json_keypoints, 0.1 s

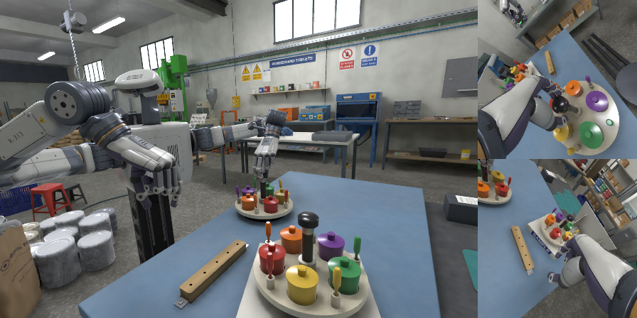R 579 -219 239, 0 0 -100, 64 77 0, 21, tips 15 21 124, 15 73 126, 7 43 74, -10 40 66, -21 39 60. L 437 242 156, 0 2 -100, -30 95 2, 46, tips 15 -16 125, 24 -77 125, 6 -77 125, -10 -40 64, -21 -39 59. Base. Camera 1000 -384 416, -72 65 -23, 68 73 -5
{"right": {"points": [579.0, -219.1, 358.6, 566.0, -234.5, 238.5, 592.6, -202.8, 238.7], "thumb": [15.2, 21.4, 124.3], "index": [14.9, 72.5, 125.8], "middle": [6.6, 43.2, 73.9], "ring": [-9.8, 39.9, 65.9], "little": [-20.9, 39.4, 59.5]}, "left": {"points": [437.3, 240.3, 276.3, 426.9, 273.9, 156.9, 446.5, 210.8, 155.8], "thumb": [15.1, -16.1, 124.5], "index": [23.9, -77.1, 125.2], "middle": [6.0, -77.4, 125.3], "ring": [-9.8, -40.2, 63.7], "little": [-21.1, -39.0, 59.1]}, "base": [0.0, 0.0, 0.000]}

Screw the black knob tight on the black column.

{"right": {"points": [579.2, -219.7, 357.8, 566.1, -235.3, 237.7, 592.9, -203.4, 237.9], "thumb": [15.1, 21.2, 124.2], "index": [14.8, 72.2, 125.8], "middle": [6.6, 43.5, 73.7], "ring": [-9.8, 39.8, 65.8], "little": [-21.0, 39.4, 59.2]}, "left": {"points": [436.1, 239.7, 275.7, 413.0, 265.2, 156.0, 458.5, 217.2, 155.3], "thumb": [15.0, -16.2, 124.5], "index": [24.0, -77.5, 125.2], "middle": [6.0, -77.5, 125.4], "ring": [-9.8, -40.2, 64.9], "little": [-20.9, -39.6, 58.6]}, "base": [-0.1, 0.2, 0.000]}
